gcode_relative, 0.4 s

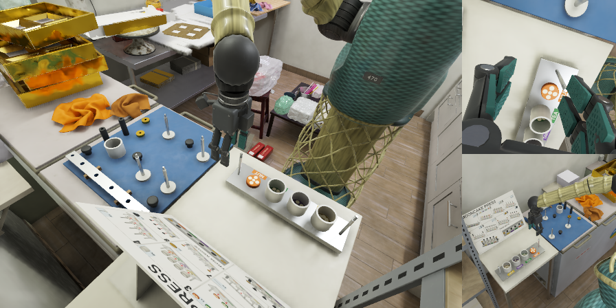R 767 -169 161, -1 0 -100, -100 -9 1, 66. Camera 1092 81 567, -56 -42 -72, -65 76 7

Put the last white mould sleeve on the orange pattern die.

G91 G1 X39.0 Y-85.8 Z-0.8
